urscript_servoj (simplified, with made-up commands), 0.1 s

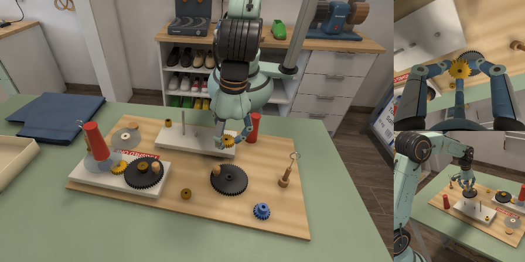R joints -4 21 94 0 54 -41, 496 36 934, 1 1 -100, 71 71 1, 36, tips 0 -26 146, 23 13 146, -22 14 146. Torso joints 212. Base. Camera 924 84 1318, -73 -22 -65, -30 95 1
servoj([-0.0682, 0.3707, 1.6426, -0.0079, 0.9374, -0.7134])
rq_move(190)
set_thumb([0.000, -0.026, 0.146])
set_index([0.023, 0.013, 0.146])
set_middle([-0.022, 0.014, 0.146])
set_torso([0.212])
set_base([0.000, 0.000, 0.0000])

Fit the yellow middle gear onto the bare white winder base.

servoj([0.0258, 0.3173, 1.7616, 0.0079, 0.8771, -0.8148])
rq_move(217)
set_thumb([0.000, -0.011, 0.140])
set_index([0.004, 0.004, 0.137])
set_middle([-0.004, 0.001, 0.136])
